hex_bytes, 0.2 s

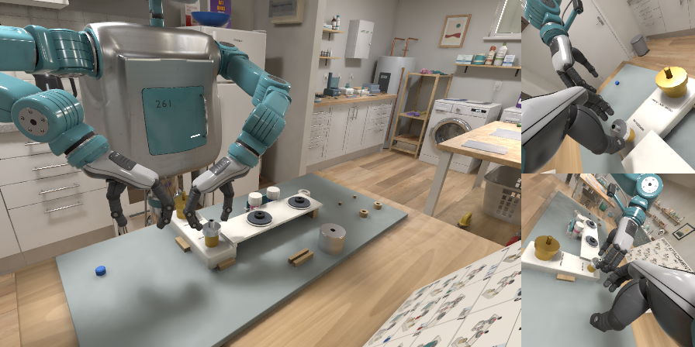R -206 294 452, 1 100 0, 100 -1 9, 54, tips 15 12 124, 23 82 125, 7 82 125. L -88 324 513, -3 100 -2, 84 3 54, 45, tips 16 -17 125, 24 -77 126, 6 -77 125. Base. Camera 436, 2 39 92, 100 -5 0

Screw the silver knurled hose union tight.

8008008008008008006ED8008008008008008008008008007FF7FA76D800800800897800800800800800800800800800800800800
